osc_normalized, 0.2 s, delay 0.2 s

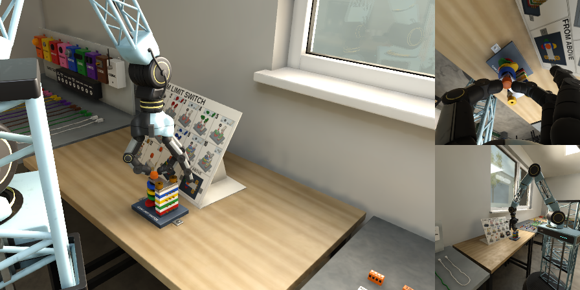R 285 -379 115, -14 3 -99, -29 -96 1, 14, tips 0 -21 158, 30 94 176, 0 17 160, -30 95 176. Camera -610 -166 636, 83 -37 -43, -39 -92 3

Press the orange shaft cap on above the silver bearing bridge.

[-0.001, 0.001, -0.008, 0.000, 0.000, 0.000, 1.00, 0.000, 0.000, 0.000, 0.000, 0.000, 0.000, 0.000, 0.000, 0.000, 0.000, 0.000, 0.000]
